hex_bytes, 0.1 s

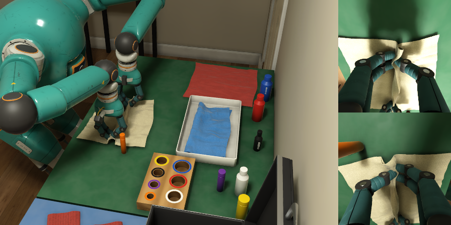R -183 832 949, -1 100 0, -96 -1 26, 0, tips 0 -4 141, 12 7 144, -12 8 144. L -141 831 1119, -2 100 0, 96 2 -26, 0, tips 0 7 144, 12 -7 144, -12 -6 144. Base. Camera 847, 0 62 79, 100 0 0

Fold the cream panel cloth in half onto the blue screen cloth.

800800800800800800FFF800800800800800800800800800800800800800800800FFF800800800800800800800800800800800800
